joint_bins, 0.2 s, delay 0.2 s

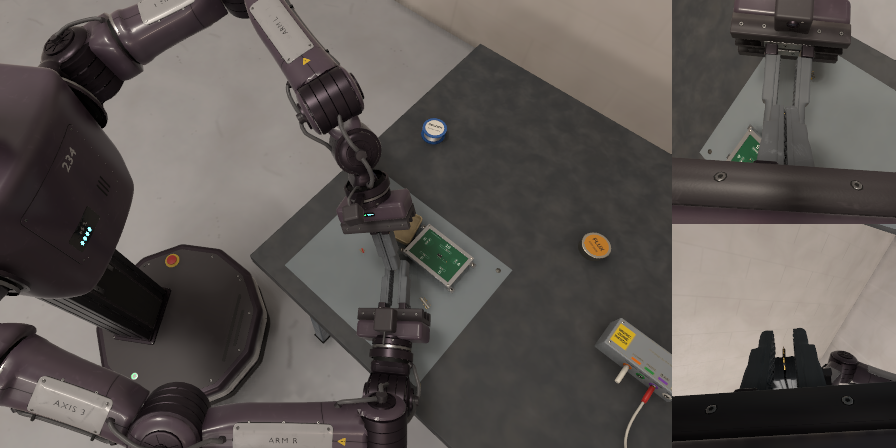R joints 67 15 -53 33 -72 57 164, 632 11 123, -4 100 8, -91 0 -42, 15. L joints 107 33 -102 90 -48 9 57, 620 12 150, 37 -50 -78, -90 0 -43, 0. Torso joints 608. Camera 594 -269 859, -10 43 -90, 99 15 -3

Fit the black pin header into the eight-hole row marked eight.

133 134 111 124 129 146 127 160 127 133 130 128 124 127 137 0 128
